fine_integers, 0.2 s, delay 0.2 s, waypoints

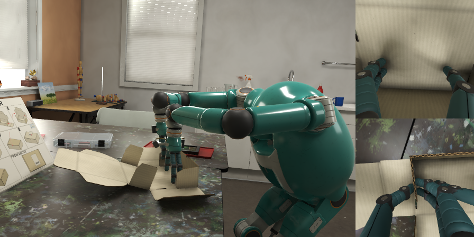R 516 -138 798, -13 1 -99, 1 100 1, 0, tips 0 -6 144, 12 7 146, -12 9 147. L 523 -7 763, 1 1 -100, -1 -100 -1, 119, tips 0 69 145, 12 -67 147, -12 -68 147. Base. Camera 854 1056 1144, -30 -94 -15, -95 30 6
51633,-13826,79827,-116,-30091,-184,0,0,-609,14374,1152,727,14576,-1151,904,14700,52323,-668,76262,-31362,130,-175,11947,0,6897,14537,1151,-6743,14710,-1152,-6777,14691,0,0,0

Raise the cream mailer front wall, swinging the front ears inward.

51713,-13921,78775,-141,-30081,-78,0,0,750,13695,1151,-425,14112,-1151,-527,14075,52292,-351,76957,-31528,228,54,9784,0,5701,14536,1152,-5664,14691,-1151,-5626,14686,-9,-44,3
